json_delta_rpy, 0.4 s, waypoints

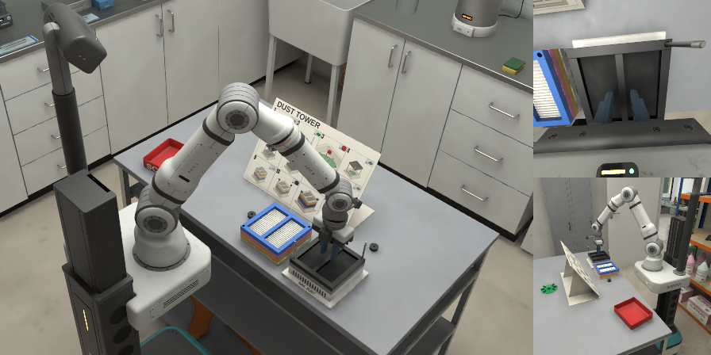R 384 -351 949, 0 0 -100, 2 -100 0, 26. Base. Camera -685 -1038 2283, 57 50 -65, 70 -72 6

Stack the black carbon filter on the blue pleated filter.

{"arm": {"position": {"x": -0.4, "y": -0.1, "z": -21.4}}, "base": {"forward": 0.2, "left": 0.0, "turn_left": 0.0}}
